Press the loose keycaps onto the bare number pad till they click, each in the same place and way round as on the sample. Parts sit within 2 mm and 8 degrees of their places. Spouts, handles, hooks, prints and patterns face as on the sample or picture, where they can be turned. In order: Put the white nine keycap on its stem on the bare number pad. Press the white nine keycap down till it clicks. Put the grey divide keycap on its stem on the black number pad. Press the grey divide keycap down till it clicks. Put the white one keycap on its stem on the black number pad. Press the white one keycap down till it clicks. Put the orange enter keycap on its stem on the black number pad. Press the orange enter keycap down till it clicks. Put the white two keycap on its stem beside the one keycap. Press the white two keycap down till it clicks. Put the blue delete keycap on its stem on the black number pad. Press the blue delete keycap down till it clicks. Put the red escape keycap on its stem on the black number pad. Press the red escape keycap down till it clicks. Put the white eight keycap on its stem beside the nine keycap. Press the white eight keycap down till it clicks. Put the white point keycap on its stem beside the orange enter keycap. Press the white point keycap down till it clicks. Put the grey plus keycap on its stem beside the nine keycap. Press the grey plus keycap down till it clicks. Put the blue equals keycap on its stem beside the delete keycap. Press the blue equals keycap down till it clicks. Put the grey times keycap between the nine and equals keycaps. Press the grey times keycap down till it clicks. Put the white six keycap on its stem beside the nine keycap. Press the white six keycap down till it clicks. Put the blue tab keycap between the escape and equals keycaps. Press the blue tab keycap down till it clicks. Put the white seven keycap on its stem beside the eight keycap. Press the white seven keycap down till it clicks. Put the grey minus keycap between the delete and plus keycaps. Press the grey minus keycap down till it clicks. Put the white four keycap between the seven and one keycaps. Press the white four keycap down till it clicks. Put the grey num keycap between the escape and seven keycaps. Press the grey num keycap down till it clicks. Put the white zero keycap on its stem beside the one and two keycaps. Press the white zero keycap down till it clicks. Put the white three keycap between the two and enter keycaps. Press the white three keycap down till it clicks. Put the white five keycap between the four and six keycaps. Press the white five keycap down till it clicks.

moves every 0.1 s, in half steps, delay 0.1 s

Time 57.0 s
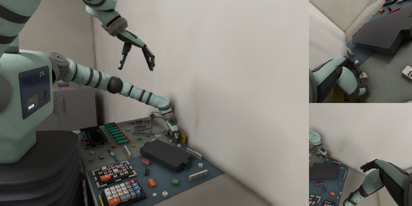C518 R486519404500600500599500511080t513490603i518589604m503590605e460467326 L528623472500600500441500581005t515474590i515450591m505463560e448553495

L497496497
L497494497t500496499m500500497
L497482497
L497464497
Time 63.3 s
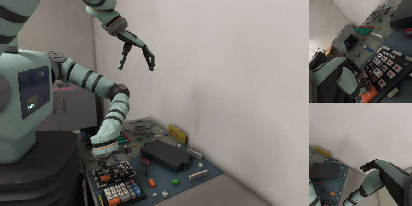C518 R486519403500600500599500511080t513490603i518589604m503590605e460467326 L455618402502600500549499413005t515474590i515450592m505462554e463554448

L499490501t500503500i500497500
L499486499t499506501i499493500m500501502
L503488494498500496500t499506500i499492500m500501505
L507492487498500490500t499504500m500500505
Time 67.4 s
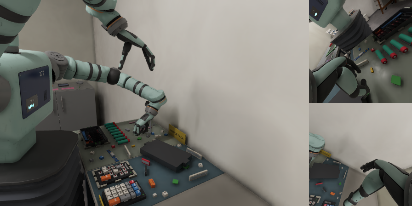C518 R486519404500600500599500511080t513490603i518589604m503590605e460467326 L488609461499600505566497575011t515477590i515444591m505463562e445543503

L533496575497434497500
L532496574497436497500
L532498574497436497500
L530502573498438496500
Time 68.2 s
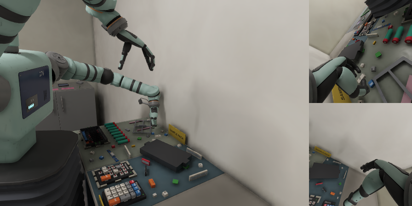C518 R486519404500600500599500511080t513490603i518589604m503590605e460467326 L502615492499600499481501598011t515477590i515444591m505463562e433546512

L500542500e511520486
L498530496
L498516496501500499500
L497506497
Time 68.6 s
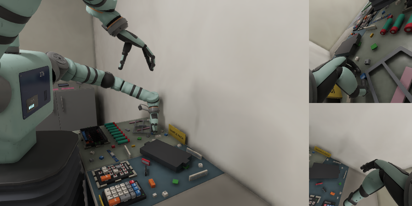C518 R486519404500600500599500511080t513490603i518589604m503590605e460467326 L502623492500600500479500598011t515477590i515444591m505463562e434550510

hold
hold
hold
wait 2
L498494496
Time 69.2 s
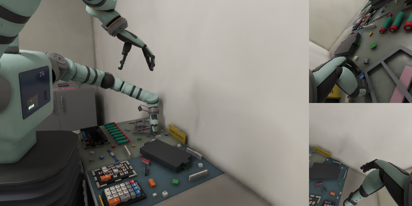C518 R486519404500600500599500511080t513490603i518589604m503590605e460467326 L502624492500600500479500598011t515477590i515444591m505463562e434550510

hold
L497496497
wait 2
L500498497t500497500i500503500
L501500499t500495500i500505500
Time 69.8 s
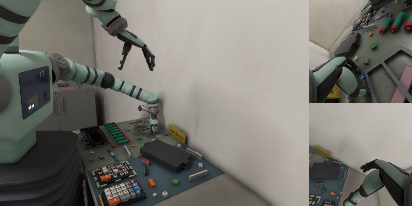C518 R486519404500600500599500511080t513490603i518589604m503590605e460467326 L502623492500600500479500598011t515477590i515444591m505463562e434550510

hold
Li501505500
Lt500503500i500501500
Lt500501499i500502499m500500499
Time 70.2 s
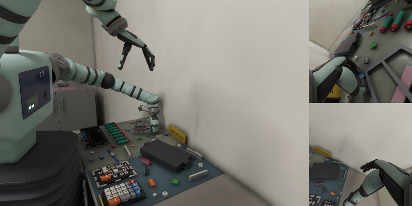C518 R486519404500600500599500511080t513490603i518589604m503590605e460467326 L503624492500600500479500598005t515473591i515448592m505463562e434551509

L497496497t500498498i500503498m500500497
hold
Li501504499m500500497
Lm500500497
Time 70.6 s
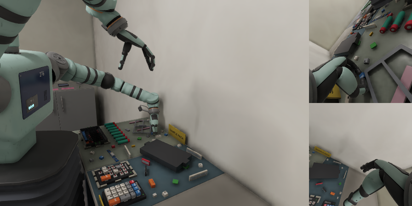C518 R486519404500600500599500511080t513490603i518589604m503590605e460467326 L502624492500600500479500598005t514474590i515449591m505463560e434551509

Lt501497500
L499494499m500500497
L499482499t500496499i500504498
L497466497
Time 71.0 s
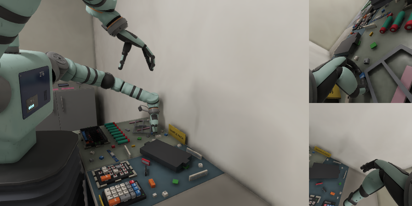C518 R486519404500600500599500511080t513490603i518589604m503590605e460467326 L503623492500600500479500598005t515474590i515450592m506463556e434550510

L496448493500502500500
L494436483500506500500m500499499
L488444464500514500500
L483460442500522500500
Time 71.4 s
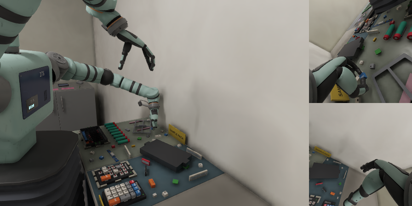C518 R486519404500600500599500511080t513490603i518589604m503590605e460467326 L502614491500600500481500598005t515474590i515450592m506463555e432545513

L476476420500532500500
L472490405499538501500e521496487
L469496399499540501500
L469496399499540501500
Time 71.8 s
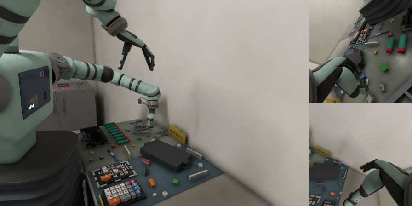C518 R486519404500600500599500511080t513490603i518589604m503590605e460467326 L497609474501600501504499600006t514474590i515450592m506462555e434542513

L467496398499540501500
L469496396500542500500
L470498398500542500500
L470498398499540501500
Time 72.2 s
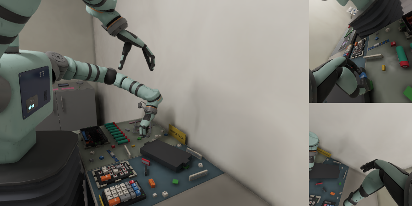C518 R486519404500600500599500511080t513490603i518589604m503590605e460467326 L490609452500600500535499594006t514474590i515450592m506462555e441544507

L467498398500540500500e548508443
L469496396500540500500
L469496396500540500500
L469496399500540500500
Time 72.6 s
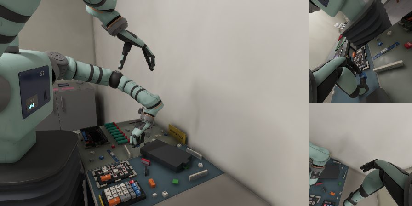C518 R486519404500600500599500511080t513490603i518589604m503590605e460467326 L483609426500600501566499575006t514474590i515450592m506462555e454547490

L470498406499538501500
L473502414499534501500
L480514437499526499500
L486524459499516499500
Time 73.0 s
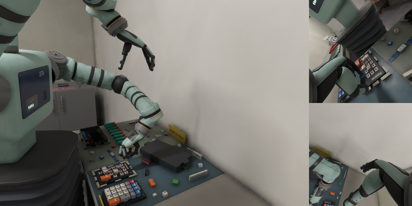C518 R486519403500600500599500511080t513490603i518589604m503590605e460467326 L477610406500600500584500554006t514474590i515450592m506462555e460550474

L491526480500508500500
L496522496
L499514501
hold
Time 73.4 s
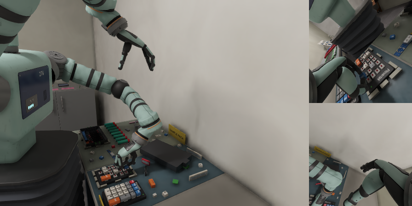C518 R486519403500600500599500511080t513490603i518589604m503590605e460467326 L476615402500600500587500549006t514474590i515450592m506462555e460553470

L499500499
hold
hold
hold
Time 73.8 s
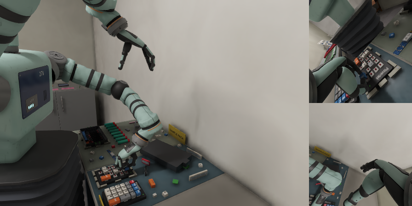C518 R486519403500600500599500511080t513490603i518589604m503590605e460467326 L476616402500600500587500549006t514474590i515450592m506462555e460554470

hold
hold
L497498503
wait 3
L497500500
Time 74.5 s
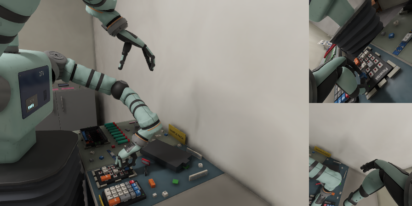C518 R486519403500600500599500511080t513490603i518589604m503590605e460467326 L476616403500600500587500549006t514474590i515450592m506462555e460554470

L499504499
L499508499
L497510500
L497508500
